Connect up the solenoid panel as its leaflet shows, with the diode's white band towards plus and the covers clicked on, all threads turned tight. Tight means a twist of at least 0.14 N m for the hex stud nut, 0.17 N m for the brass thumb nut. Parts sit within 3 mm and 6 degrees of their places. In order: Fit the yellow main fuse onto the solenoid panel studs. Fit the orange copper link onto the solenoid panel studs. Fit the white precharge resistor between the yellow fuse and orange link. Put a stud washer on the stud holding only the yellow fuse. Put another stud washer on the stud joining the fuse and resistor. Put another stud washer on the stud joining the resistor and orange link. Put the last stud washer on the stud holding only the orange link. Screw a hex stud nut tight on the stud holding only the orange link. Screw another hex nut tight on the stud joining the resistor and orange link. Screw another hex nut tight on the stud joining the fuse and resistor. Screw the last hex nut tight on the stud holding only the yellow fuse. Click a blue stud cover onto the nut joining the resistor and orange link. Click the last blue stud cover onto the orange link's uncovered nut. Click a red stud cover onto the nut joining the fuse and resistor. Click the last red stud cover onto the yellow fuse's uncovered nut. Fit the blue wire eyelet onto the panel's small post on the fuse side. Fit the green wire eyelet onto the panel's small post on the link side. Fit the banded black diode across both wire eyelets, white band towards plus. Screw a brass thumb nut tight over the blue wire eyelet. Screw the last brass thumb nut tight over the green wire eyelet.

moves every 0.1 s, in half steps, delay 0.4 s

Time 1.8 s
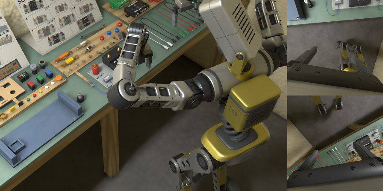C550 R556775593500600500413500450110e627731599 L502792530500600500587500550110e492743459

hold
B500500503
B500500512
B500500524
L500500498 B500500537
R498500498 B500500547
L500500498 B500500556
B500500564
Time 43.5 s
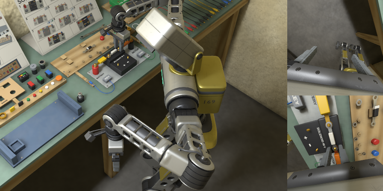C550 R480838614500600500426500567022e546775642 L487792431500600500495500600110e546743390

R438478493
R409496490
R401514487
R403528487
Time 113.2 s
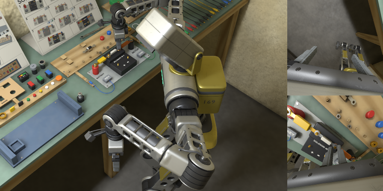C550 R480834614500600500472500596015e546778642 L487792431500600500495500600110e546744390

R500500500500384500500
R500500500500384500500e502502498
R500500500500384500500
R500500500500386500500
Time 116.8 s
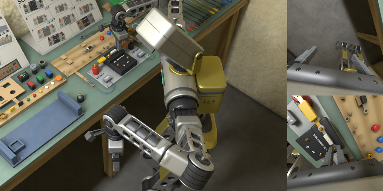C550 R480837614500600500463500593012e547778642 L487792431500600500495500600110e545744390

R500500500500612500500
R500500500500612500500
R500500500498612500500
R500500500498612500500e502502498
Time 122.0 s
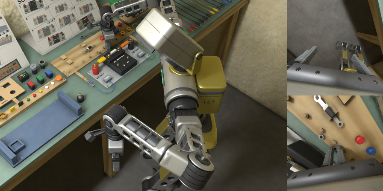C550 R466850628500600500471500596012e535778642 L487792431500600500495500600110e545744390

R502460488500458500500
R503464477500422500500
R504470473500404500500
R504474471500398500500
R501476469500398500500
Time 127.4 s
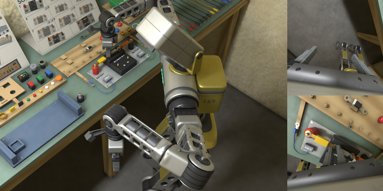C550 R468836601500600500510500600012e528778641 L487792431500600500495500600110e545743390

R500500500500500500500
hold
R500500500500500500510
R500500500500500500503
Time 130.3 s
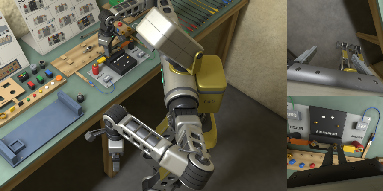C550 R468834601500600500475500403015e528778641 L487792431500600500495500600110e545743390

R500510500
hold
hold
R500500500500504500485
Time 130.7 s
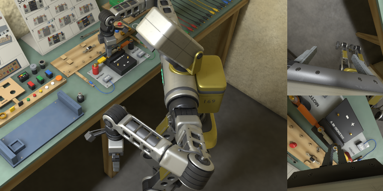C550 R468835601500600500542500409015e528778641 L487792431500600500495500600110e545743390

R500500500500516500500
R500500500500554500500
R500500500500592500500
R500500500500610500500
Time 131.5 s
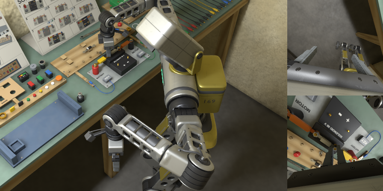C550 R468836601500600500506500400012e528778641 L487792431500600500495500600110e545743390

R500500500500614500500
R500500500498616500500
R500500500498616500500
R500500500500614500500
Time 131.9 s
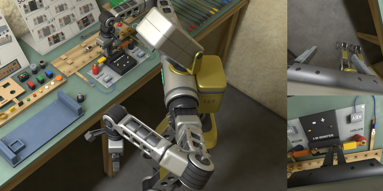C550 R468836601500600500428500431012e528779641 L487792431500600500495500600110e545743390

R500500500500614500500
R500500500500616500500
R500500500500616498500
R500500500500614498500
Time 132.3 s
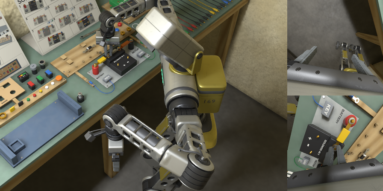C550 R468836601500600500401500510012e528778641 L487792431500600500495500600110e545743390

R500500500500614500500
R500500500500614500500
R500500500500614500500
R500500500500616500500
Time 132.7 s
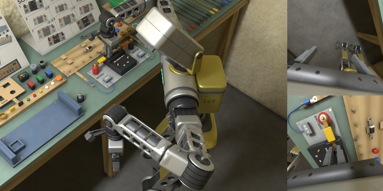C550 R468836601500600500444500583012e528779641 L487792431500600500495500600110e545743390

R500500500500616500500
R500500500500616500500
R500500500500614500500
R500500500498614500500
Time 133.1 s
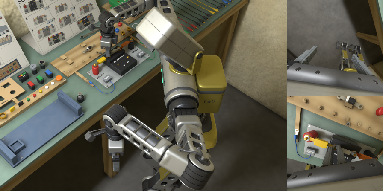C550 R468836601500600500526500597012e528779641 L487792431500600500495500600110e545743390

R500500500498608500500
R500500500500568500500
hold
hold
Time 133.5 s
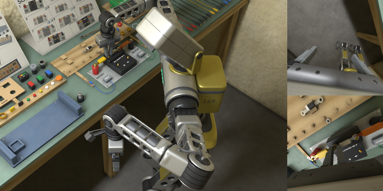C550 R468836601500600500590500543012e528779641 L487792431500600500495500600110e545743390

R500500500500500500500
R500500500500500500510
R500500500500500500503
R500498500
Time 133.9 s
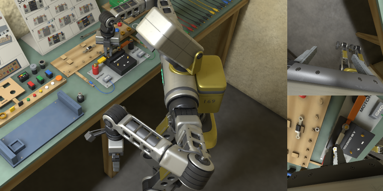C550 R468836601500600500600500493012e528779641 L487792431500600500495500600110e545743390

R500492500
R500488500500492500500
R500490500500452500500
R500496502500408500500
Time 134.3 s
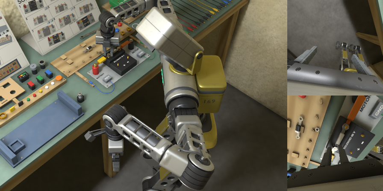C550 R468836601500600500600500492016e528779641 L487792431500600500495500600110e545743390

R500500502500388500500
R500500500500386500500
R500500498500386500500
R500500500500384502500
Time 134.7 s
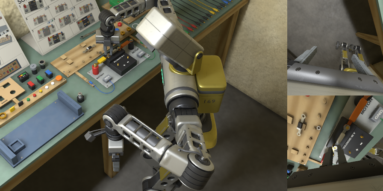C550 R468834601500600500600500508015e528779641 L487792431500600500495500600110e545743390

R500500500500384502500
R500500500500384500500
R500500500500384500500
R500500500500386500500
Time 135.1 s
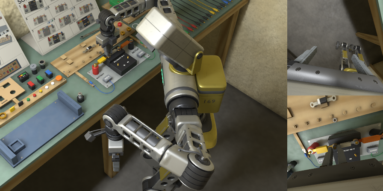C550 R468834601500600500560500580015e528779641 L487792431500600500495500600110e545743390

R500500500500386502500
R500500500500384502500
R500500500500384500500
R500500500500386500500
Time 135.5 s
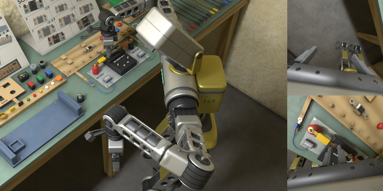C550 R468834601500600500476500597015e528779641 L487792431500600500495500600110e545743390

R500500500500386500500
R500500500500384500500
R500500500500384500500
R500500500500384502500
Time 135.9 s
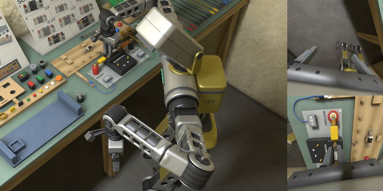C550 R468834601500600500410500544015e528779641 L487792431500600500495500600110e545743390

R500500500500384502500
R500500500500386500500
R500500500502386500500
R500500500500384500500
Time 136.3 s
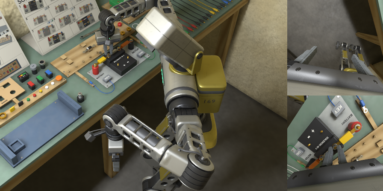C550 R468834601500600500408500460015e528779641 L487792431500600500495500600110e545743390

R500500500500384500500
R500502500500394500500
R500508500500434500500
R500512500500476500500
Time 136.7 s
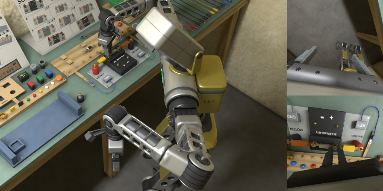C550 R468834601500600500471500404015e528779641 L487792431500600500495500600110e545743390

R500510500
hold
hold
hold
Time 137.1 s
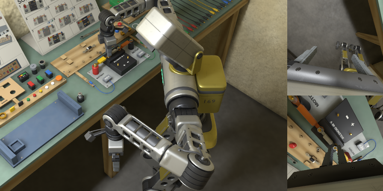C550 R468835601500600500542500409015e528779641 L487792431500600500495500600110e545743390

R500500500500504502485
R500500500500514500500
R500500500500552500500
R500500500500592500500
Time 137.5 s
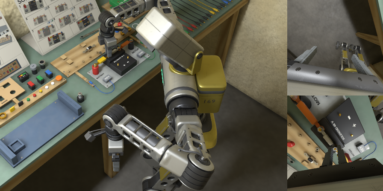C550 R468836601500600500543500410015e528780641 L487792431500600500495500600110e545743390

R500500500500610500500
R500500500500614500500
R500500500500616500500
R500500500498616500500
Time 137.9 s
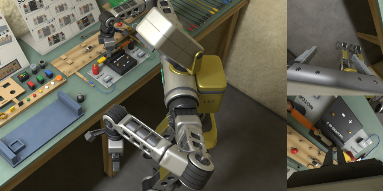C550 R468836601500600500517500401012e528780641 L487792431500600500495500600110e545743390

R500500500498616500500
R500500500500614498500
R500500500500614498500
R500500500500616500500
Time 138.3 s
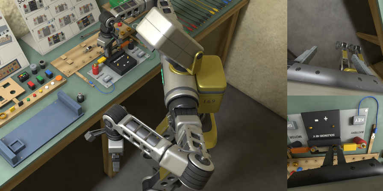C550 R468836601500600500436500423012e528780641 L487792431500600500495500600110e545743390

R500500500500616500500
R500500500500614500500
R500500500500614500500
R500500500500616500500
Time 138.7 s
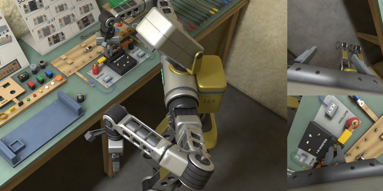C550 R468836601500600500400500499012e528780641 L487792431500600500495500600110e545743390

R500500500500616500500
R500500500500614500500e500492500 Le502500500
R500500500500614500500
R500500500500614500500
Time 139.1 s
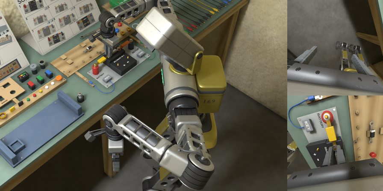C550 R468836601500600500435500576012e528780641 L487792431500600500495500600110e545743390

R500500500498616500500
R500500500498616500500
R500500500500614500500
R500500500500614498500
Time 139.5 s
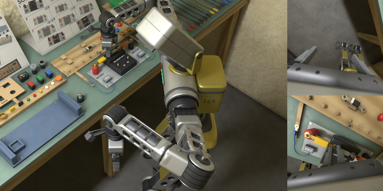C550 R468836601500600500515500599012e528779641 L487792431500600500495500600110e545743390

R500500500500616498500
R500500502500608500500
R500500502500566500500
R500500500500524500500
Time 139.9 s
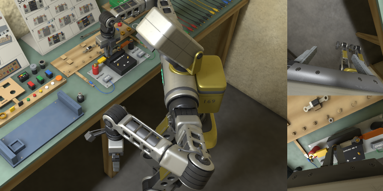C550 R468836601500600500585500552012e528779641 L487792431500600500495500600110e545743390

hold
hold
R500500500500500500510
R500500502500500500503
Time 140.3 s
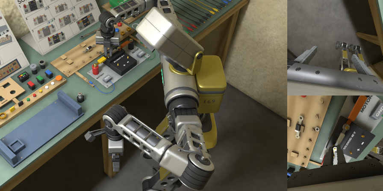C550 R468836601500600500600500493012e528779641 L487792431500600500495500600110e545743390

R500498502
R500492500
R500486500500492500500
R500488500500450500500
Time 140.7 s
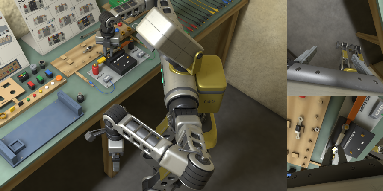C550 R468836601500600500600500492022e528779641 L487792431500600500495500600110e545743390

R500496500500408500500
R500500498500390500500
R500500500500386500500
R500500500500384502500
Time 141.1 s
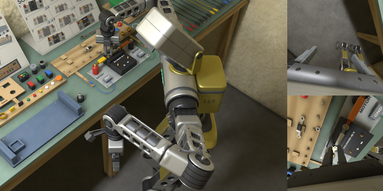C550 R468834601500600500600500499015e528779641 L487792431500600500495500600110e545743390

R500500500500384502500
R500500500500384500500
R500500500500384500500
R500500500500384500500
